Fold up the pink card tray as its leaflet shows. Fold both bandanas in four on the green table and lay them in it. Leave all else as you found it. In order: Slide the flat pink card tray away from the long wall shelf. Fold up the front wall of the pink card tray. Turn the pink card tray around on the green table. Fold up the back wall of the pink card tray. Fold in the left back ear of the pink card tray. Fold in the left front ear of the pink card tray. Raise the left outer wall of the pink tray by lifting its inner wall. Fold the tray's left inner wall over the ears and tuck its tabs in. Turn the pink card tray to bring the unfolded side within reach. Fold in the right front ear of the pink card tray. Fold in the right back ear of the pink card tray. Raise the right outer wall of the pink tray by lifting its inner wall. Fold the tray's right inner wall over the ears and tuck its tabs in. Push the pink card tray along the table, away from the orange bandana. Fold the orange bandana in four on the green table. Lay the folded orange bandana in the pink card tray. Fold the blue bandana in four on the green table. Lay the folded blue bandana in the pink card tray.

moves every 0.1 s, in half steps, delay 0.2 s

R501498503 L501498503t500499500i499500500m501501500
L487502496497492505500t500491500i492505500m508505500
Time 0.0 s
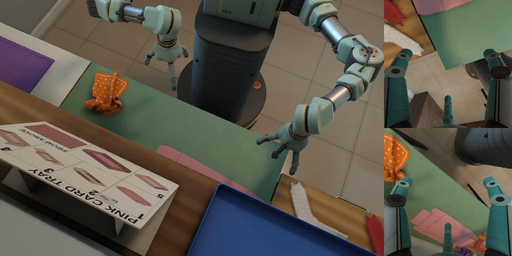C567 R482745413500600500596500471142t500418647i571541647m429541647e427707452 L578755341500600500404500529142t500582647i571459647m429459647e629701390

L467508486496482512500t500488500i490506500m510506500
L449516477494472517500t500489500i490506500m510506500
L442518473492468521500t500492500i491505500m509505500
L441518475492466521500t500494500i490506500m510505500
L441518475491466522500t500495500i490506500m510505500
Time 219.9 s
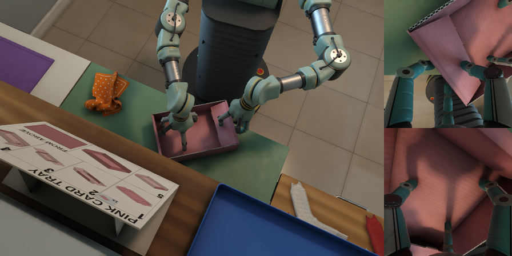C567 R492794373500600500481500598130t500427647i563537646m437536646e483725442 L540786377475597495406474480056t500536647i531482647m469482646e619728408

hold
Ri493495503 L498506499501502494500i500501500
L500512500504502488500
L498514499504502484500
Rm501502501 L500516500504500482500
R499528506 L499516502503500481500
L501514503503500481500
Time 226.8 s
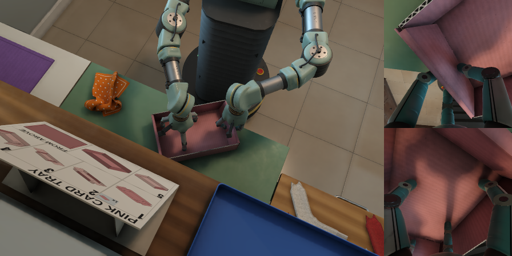C567 R492795373500600500481500598130t500426646i563536646m437536646e483726442 L542792378503600501402503479012t500528644i504495646m494495645e603723407

Rt500503501
hold
Ri495497502
hold
Rm500503501
Rt500503501 Lt500487496i481512486m519511487
L500508500t500498499i496502498m504502498
L499504502503500495500t500501500i501500500m499500500
Rt500503501 L497504501502500492500t500503500i502499500m498499500
L496504500502500487500t500504500i503499499m497499499
L487500498504500482500t500507500i508497499m493497499
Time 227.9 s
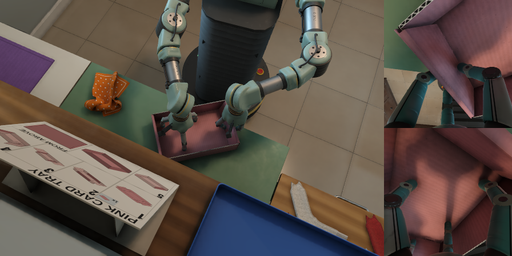C567 R492794373500600500481500598130t500427647i563536647m437537647e483726442 L542792378504600501402504480016t500530644i505494647m492494646e602723407

Ri495496502 L485498499504500479500t500511502i519493499m481491500
L482498500504500479500t500511502i525491499m478491500
Rt500502501 L488498501502500483500t500510502i524492498m479493499
L494500499502500487500t500500501i498505499m503504499
Lt500485498i478515494m521513494
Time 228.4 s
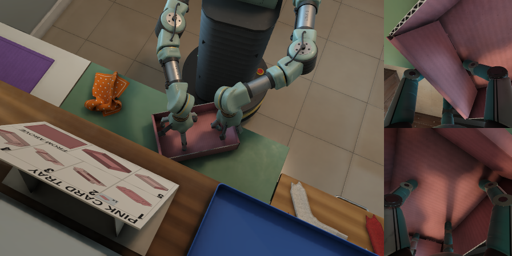C567 R492794372500600500481500598130t500427647i563537647m437537647e483725442 L540792377517598504404517480051t500543646i523484646m475485646e591721409

L498500499t500474494i464522486m534520486
Rt500501500m500502500 L497500501501500498500t500469490i463524478m536522479
Li472523481m527521482
Lt500476493i480520485m519519486
Ri495495502 L493494501t500483496i488517490m511515491
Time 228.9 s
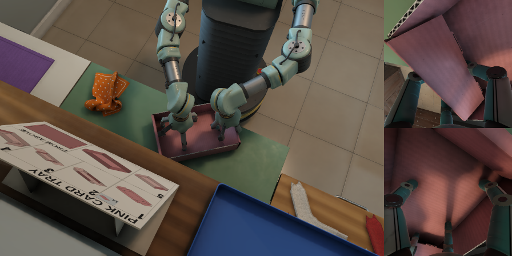C567 R492794372500600500481500598130t500428647i563537647m437537647e483725442 L541793377521598505405522480028t500537645i506487642m493487642e587721410

Lt500490498i495513495m505511496
Lt500493499i497511497m502510498
L493494501499500502500t500495500i499508499m500507499
Ri496495501m499501500 L496494500499500506500t500505501i511500503m488500503
L497494501497500510500t500518502i533488505m467488505
Rt500501500 L495494502498500513500t500524501i540485505m460484505
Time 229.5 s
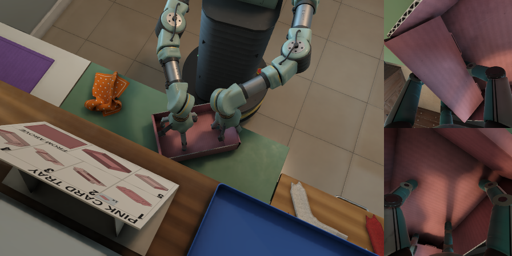C567 R492794372500600500481500598130t500427647i563537647m437537647e483725442 L541793377521598505405522480028t500536645i507486643m492487643e586721410

Rt500501500 L493496501497500514500t500523500i543482500m459481500
L492498498496500518500t500513499i535485495m475489497
Rm500502500 L490496497496500521500t500504500i527490494m488496498
L489494499496500522500i518494494m497500499
L489492499496500521500i509498497
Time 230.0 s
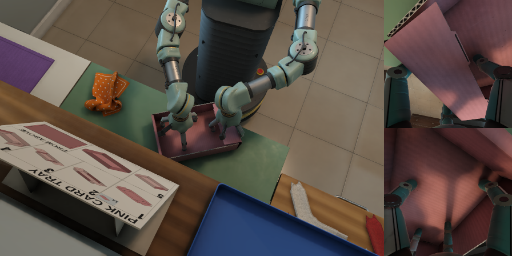C567 R492794373500600500481500598130t500427646i563536646m436536646e483725442 L539792377510599502403510479112t500564646i557466646m446468646e595722408

L493490501496500521500i493503502
L496486500496500522500i488505504m500501501
Rt500501501 L500482500496500525500i487505504
L502478501496500525500m501502501
L504474502496500527500i494503502
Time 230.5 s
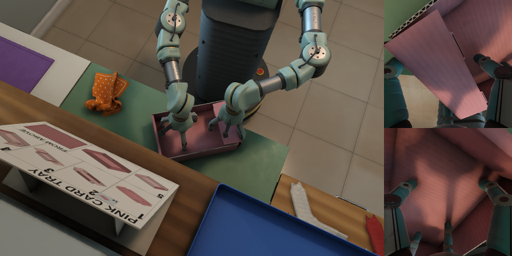C567 R492795373500600500481500598130t500427646i563537646m436537646e483725442 L537790377494600499402494479116t500563647i563465644m445468646e603724407

L504472502496500527500i495503501
Ri497495502 L504472502496500527500i496504501
L504474502496500527500
Rm501501500 L504478502495500524500
Rm501501501 L504482502496500521500i499504500m500502500
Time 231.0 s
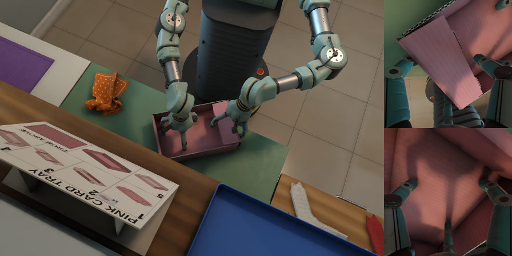C567 R492794373500600500481500598130t500427647i563537646m436537646e482725442 L537785377474596495406473480110t500563647i554467647m445468647e617727407

L501490503498500513500m500502499
hold
Li500503500
hold
Li501503500m500501500
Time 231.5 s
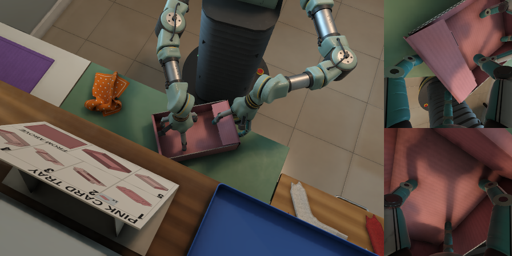C567 R492794373500600500481500598130t500427647i563537647m437537646e483725442 L538781377461592492410460481108t500563647i553469647m446469646e626730409

Lt500494500i496504500m506504501
Rm500500501 L496498500497502501500t500488500i490506500m512506501
hold
L498500499t500492500i490506500m510505500
L500500500499500502500t500496500i490506500m509506500
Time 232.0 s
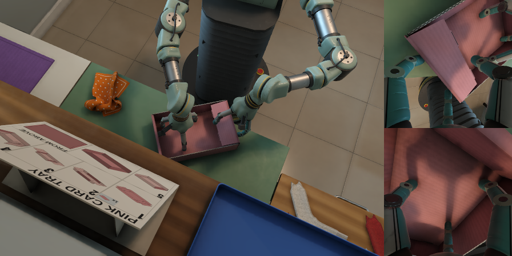C567 R492794373500600500481500598130t500427647i563536647m437537647e483725442 L538781377460591492410460481096t500555647i549471647m452472647e626730409

L500502500t500496500i491507500m509506500
L499500502t500495500i491507500m510507500
Rt500501500 L499502502499500502500t500490500i491507500m510507500
L499500502t500488499i491507499m509507499
L500502500501500503500t500495499i491507499m504504499
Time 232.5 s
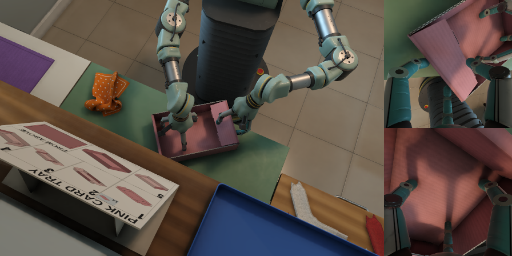C567 R492794373500600500481500598130t500427647i563536647m437537647e483725442 L539781377460591491411459482078t500547647i541474647m461476647e627730409

Rm500501500 L500500500501500503500t500495500i496504499m505505499
Li496505499
Rt500501500 L499500502499500502500i496504500
L499502502498500504500
L499502502i497504500
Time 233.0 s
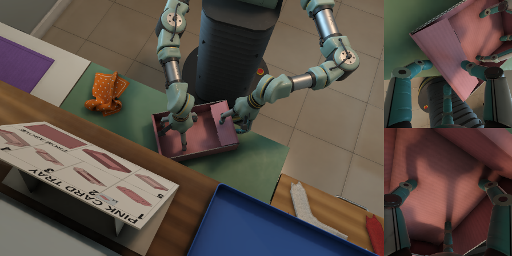C567 R492794373500600500481500598130t500427646i563536647m437537647e483725442 L539782377458591492411458482063t500537647i535477647m466478647e628731409

Ri497496502 L499502502t500497499m503503499
L500500500t500492498i491507497m510507497
L500500500501500503500t500487496i484511495m516511495
Ri497496501 L500500500t500502501i498503500m500502501
L499500502
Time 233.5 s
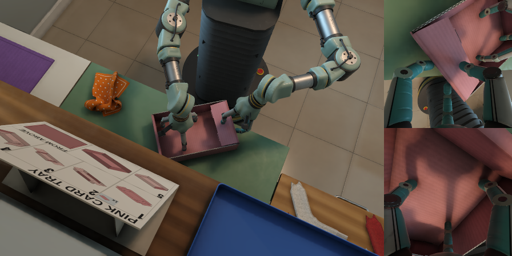C567 R492794373500600501481499598130t500427646i563536647m437537647e483725442 L540782377457590491412456482048t500529645i529481645m472482645e630732410

Rt500501501 Li507500502m492499502
L496508500501500494500
Ri497497501 L496512500502500487500i505501501m496500500
L494514499503500481500t500501500
L494512499504500479500i502502501
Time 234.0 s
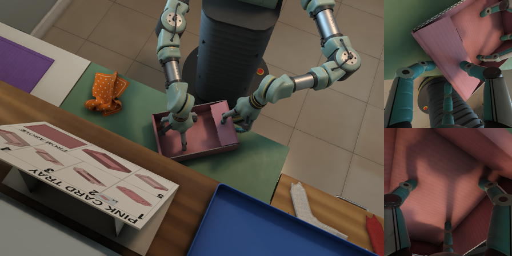C567 R492794373500600500481500598130t500427647i563536647m437536647e483725442 L540783377458590491412457482056t500535647i531481647m468482647e630732410

L492512498505500476500i501502500m501500500
L494512499506500474500m502500500
L493512501504500473500
L493514501504500473500i499502500
Rt500501500 L493514501504500475500
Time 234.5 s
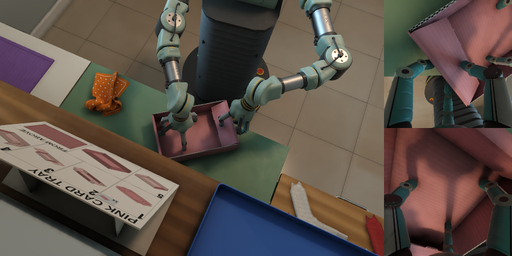C567 R492794373500600500481500598130t500427647i563536646m437537647e483725442 L540786377474597495405474480058t500536647i533482647m467482647e620728408

L494512499504500479500t500500499i498502499
L496506500502500487500
hold
L497500501501502498500
Rm501500500 Li497502499m503502499
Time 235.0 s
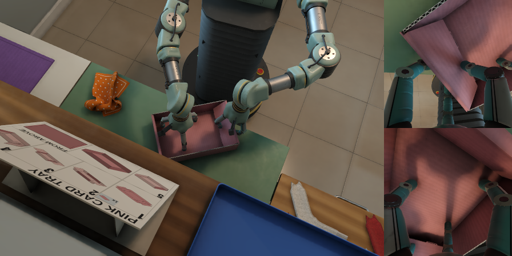C567 R492794373500600500481500598130t500427646i563536646m437537647e483725442 L539788377489599498403489480057t500536646i532482647m468481647e610724407

Lt500495499i492504498m508505497
Ri497497502
L500502500501500498500m506504498
L500502500502500492500t500495499i494506498m505504499
Rm501500501 L498504499502500487500t500494499i494506498m506505499
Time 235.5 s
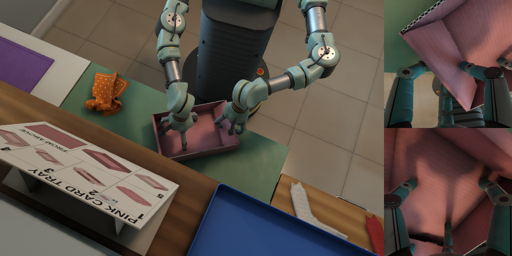C567 R492795373500600500481500598130t500427646i563537646m436537646e483725442 L539788377490599498402490480050t500534646i528482646m473483645e609723407

Rt500501501i498497502 L497504501503500486500t500493499i494507499m506506499
L497504501503500486500t500492498i493507498m506506498
L497504501503500486500t500492498i492508498m507507498
Ri498497501 L497504501502500487500t500491498i492508497m508507497
Rm501500502 L497504501501500489500t500491498i491509497m509508497
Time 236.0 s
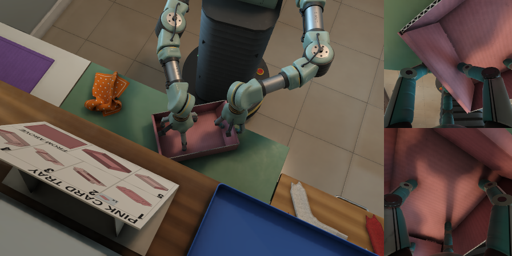C567 R492794373499600500481500598130t500427647i563536647m437537646e483725442 L540789377499600500402499480038t500529645i523486645m478486645e604722407

L496504500t500491498i491509496m509508497
Rm501499502 Lt500491497i490510495m510509496
Ri498497500 Lt500491497i489510495m510509496
L496500500500500500500t500491497i489511495m510510495
Lt500493498i493509497m506508497
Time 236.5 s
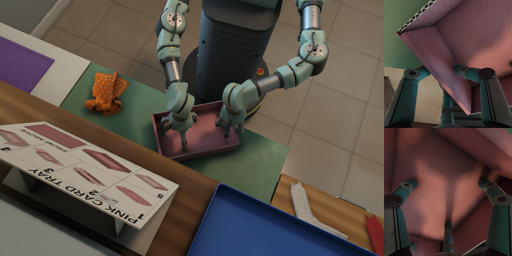C567 R492794373500600500481500598130t500427647i563536647m437537647e483725442 L541790377505600501402505480026t500522644i518488644m484489644e599721408

Rm501500500 Lt500496499i499507499m501506499
Lt500498500i500504500m500504500
L496502500501500498500t500499500i500501500m500501500
L496504500501500494500t500501499i500500499m500500499
L496508500502500492500t500502499i502499499m498499499
Rt500502500 L496510500503500490500t500503500
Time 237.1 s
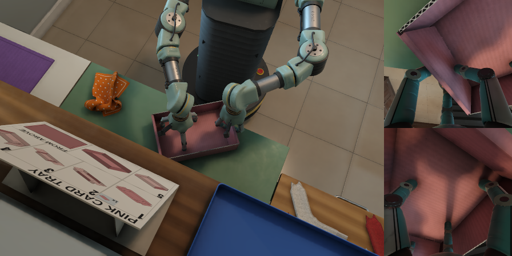C567 R492794373500600500481500598130t500427647i563536646m437536647e483725442 L540790377505600501402506480025t500522645i516488645m484488645e599721408

L497510501503500490500
Ri498498502 L497508501501500489500i502501500m498501500
L497504501500500491500
L497504501501500494500
Li501503501m499502501
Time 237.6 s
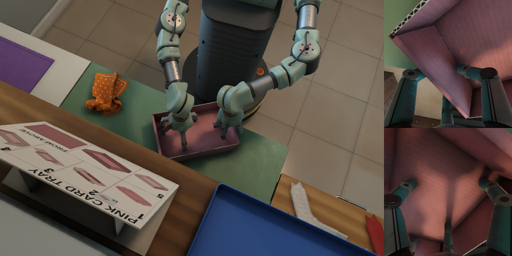C567 R492795373500600500481500598130t500427646i563537646m437537646e483725442 L540792377512599503403513480031t500525644i518485644m482486644e593721409

L500502500501500498500m499503501
Li501503500
Li501503500m499503500
Li501503499
Lt500505502i501503502m496501502
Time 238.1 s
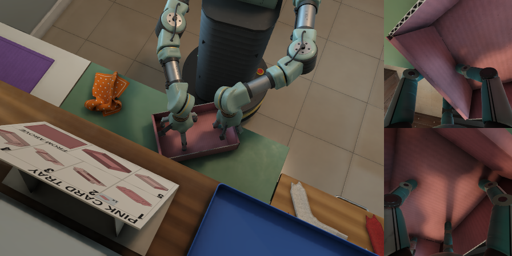C567 R492794373500600500481500598130t500427646i563536647m437537646e483725442 L540792377515599503403516480032t500525645i519486645m481486645e591721409

L497500501m496500502
hold
Li498504501
Li497504500
Li496505500
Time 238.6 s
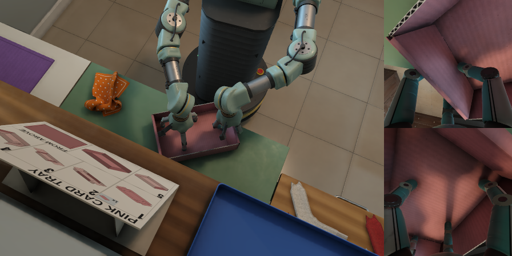C567 R492794373500600500481500598130t500427646i563537647m437537646e483725442 L540792377515599503403516480038t500530646i520486647m478486647e591721409

Ri499497501 Li495505499
Rm502499501 Li495506499
Li494506499
Ri499498500 Li494506499
Li493507498
Li493507498
Li492508498
hold
Li492508498
Rt500502501 Li491509497
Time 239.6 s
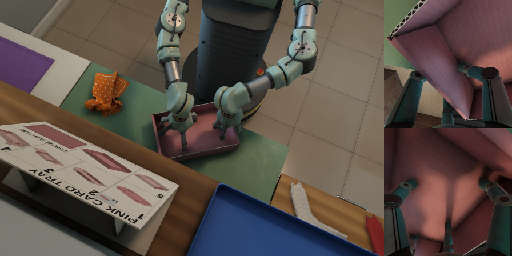C567 R492795373500600500481500598130t500427646i563537646m437537646e483725442 L540792377516599503403516480034t500531647i514488649m478486647e591721409

Li491509497
Ri498498501 Li491510497
Ri498498502 Lt500493498i487512492m509506497
Lt500486495i479517485m517511492
Rm502498502 Lt500488496i482515487m514508493
Rt500501501 L495498502499502502500t500489497i484515488m511507495
L495494502499502506500t500489496i487516489m507508496
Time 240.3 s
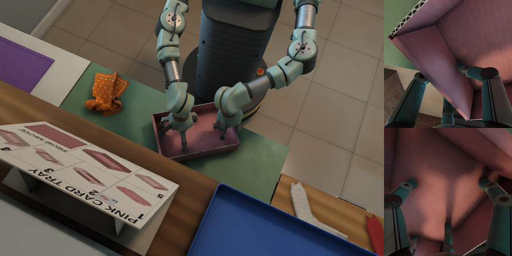C567 R492794373500600500481500598130t500427647i563537647m437537646e483725442 L541793377516599503403516480024t500528646i508490648m483489645e591721409

Ri499497501 L495494502498500508500t500489496i486517489m507509496
L495492502499500511500t500488495i485519487m508510495
R501528507t500501500 L495492502499500511500
Rm501498501 L495492502498500513500t500486495i484520486m509511494
L494490504496500512500t500485494m510511493
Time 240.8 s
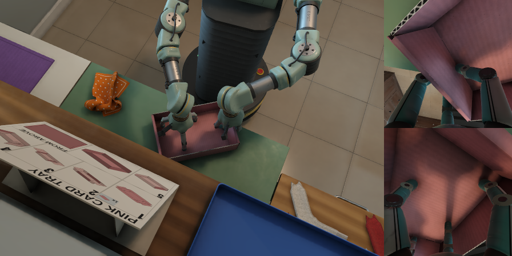C567 R492794373500600500481500598130t500427647i563537647m437537647e483725442 L541793377512599502403512480017t500524645i504491647m488490644e595721408

Rt500501500m501498500 L494490504496500512500t500485494i483521485m511512493
L494488504496500512500t500484493i482521484m512512492
L495488502498500513500t500483492i481522482m512513491
Ri498497500 L495488502498500513500t500482491i480523481m513513490
Rm502496501 L496488500499500511500
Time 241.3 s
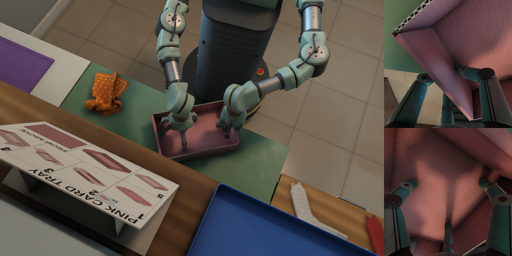C567 R492794373500600500481500598130t500427647i564536647m437537647e482725442 L541793377504600501402504480013t500522645i502492646m489492643e601722407

Ri495498501 L496488500498500508500t500480490i480521481m515511490
Rt500504501 L496488500t500479490i479521480m516511489
Ri493497502m504495502 Lt500479489i478521478m517511488
Rt500505501 Li476521478m521511485
Ri492496502 Lt500482490i475520476m522511484
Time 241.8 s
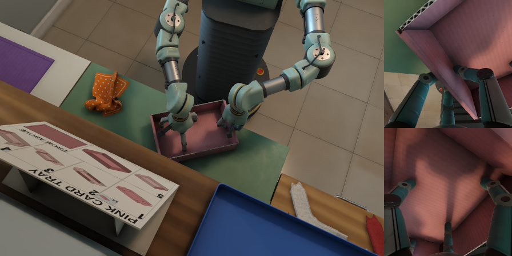C567 R492795372500600500481500598135t500424646i566537645m435538646e482725442 L541793377497600500402497480006t500519644i501496646m490496643e606724407

Rt500506502i492497503m506495503 Lt500481489i474520475
Ri491497503m506494503
Rt500506502m507494503 L496490500500500500500t500487494i481514485m515507490
Ri491495503 L496494500499500497500t500497499i495504497m504502498
Rm508494503 L496496500501500494500t500501500i501500500m499500500
Rt500507502m508493503 L496498500t500502500i502499500m498499500
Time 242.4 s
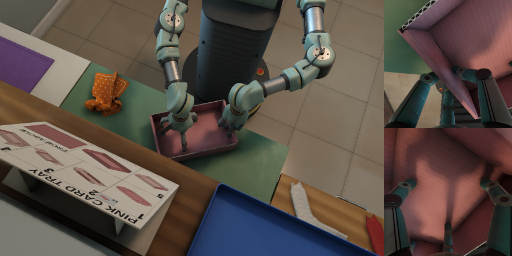C567 R492795372500600500481500598134t500425646i565538646m434538646e482725442 L541792377498600500402498480004t500517644i501497647m491497642e606724407

L496498500t500503500i503499499m497499500
Ri490495503m509493503 L498496499t500506500i506498499m495498500
R501528507t500508502 L498492499t500516501i523490498m483491502
Rt500509501i489495503m510493503 L498488499t500524502i535484497m472484502
L498480499t500522502i536483498m475485503
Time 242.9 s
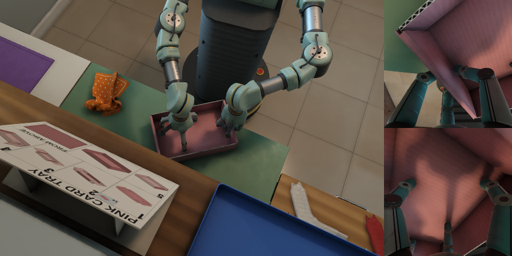C567 R492795373500600500481500598134t500425647i565537646m434537646e482725442 L541792377500600500402500480014t500523644i506493646m487494643e603723407

Rt500509501m511493503 L498472499t500512501i520490500m486491502
Ri488494503 L499462502t500502500i506496501
Rm512492503 L499456502t500498500i499500502
Rt500508502 L499452502i498501501
Ri487494503 L497456501
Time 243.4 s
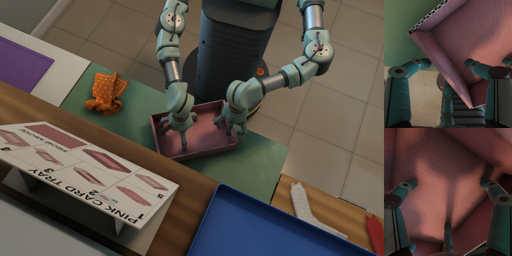C567 R492795373500600500481500598133t500427646i565537646m435537646e482725442 L541786377500600500402500480072t500545646i539478646m462479647e603720407

Rt500508502m513492503 L494460499
Rt500509502i486494503 L484470496
Rm514492503 L478478496
L473490496
Ri486494503m514492503 L475496496
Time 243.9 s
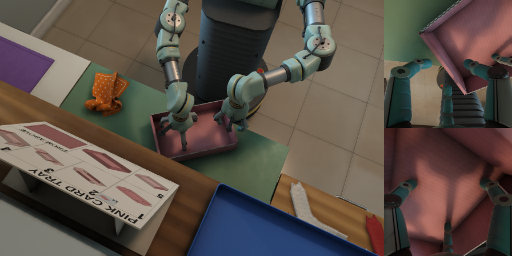C567 R492795373500600500481500598132t500427646i565537646m435537646e482725442 L539778377500600500402500480070t500543646i538478646m462479647e602714408

L481500497
Rt500506501 L486502497
R501528507t500504501i490496502
Rt500503501i492497502m510494503
Rt500502501i493497502m509494503
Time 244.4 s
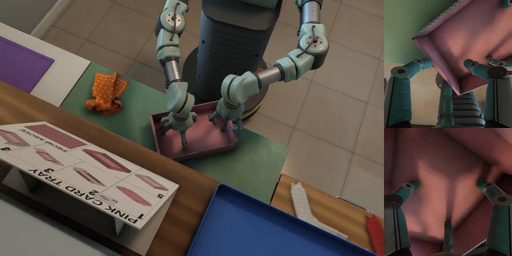C567 R492794373500600500481500598123t500431647i559535647m439535647e483725442 L535777376500600500402500480070t500543646i538478646m462479647e597713409

Rt500501501i495498502m508495503
Rt500500501m507496502
R500528504t500499500i496499501m506496502
Ri497500501m505497502
Rt500498499i498500501
Rt500497499i499501501m504498502 L502500501
Rt500496499i500501501m503498501
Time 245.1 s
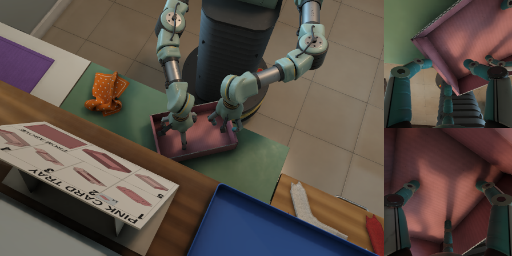C567 R492794373500600500481500598121t500431648i559534648m440534648e483725442 L534777376500600500402500480070t500543646i538478646m462479647e596714409

Rt500497499m502498501
Rt500497499i501502500m501499500 L499498502
Rt500498499i502502500m500499500
R499526506i502503499m499500500
R497512505i503503499m498500500
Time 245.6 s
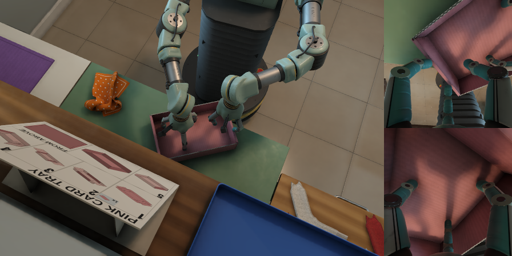C567 R492794373500600501480499598124t500427646i560534648m441534648e484725441 L535777376500600500402500480070t500543646i538478646m462479647e597713409

R497492505m497501500
R498462504i504504499m497502500
R500428504m497503500
R502402505i501500500
R501396507t500501501i500499500m499501499
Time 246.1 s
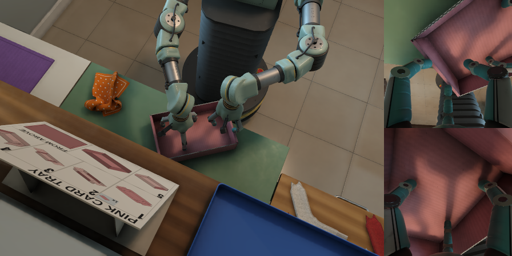C567 R492793373500600501480499598129t500426646i562537647m439535647e482724442 L534778376500600501402500480070t500543646i538478646m462479647e597713409

R496416507
R491444509
R480472513
R469484518
R456488525
